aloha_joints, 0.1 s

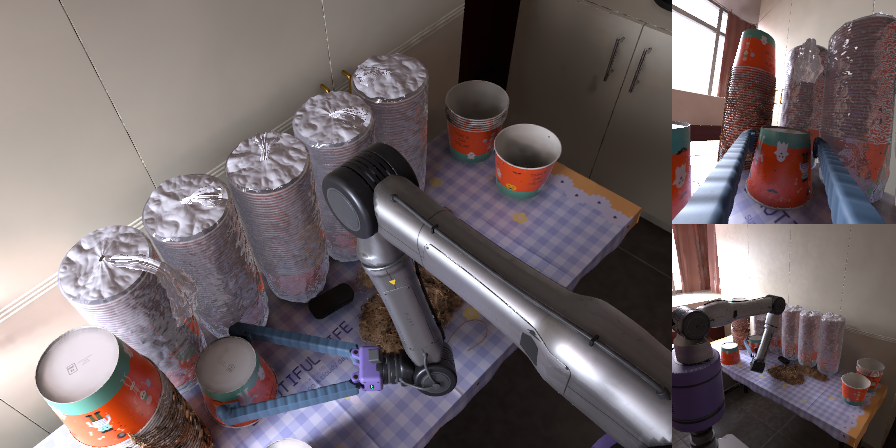R joints 3 87 121 127 108 -21, 727 277 102, 69 73 1, 73 -69 0, 150. Torso joints 217. Camera 140 375 1181, 52 -36 -78, -67 -73 -10
[0.050, 1.512, 2.105, 2.219, 1.882, -0.371, 0.79, 0.217]

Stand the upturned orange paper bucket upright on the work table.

[0.049, 1.511, 2.107, 2.220, 1.882, -0.371, 0.75, 0.217]
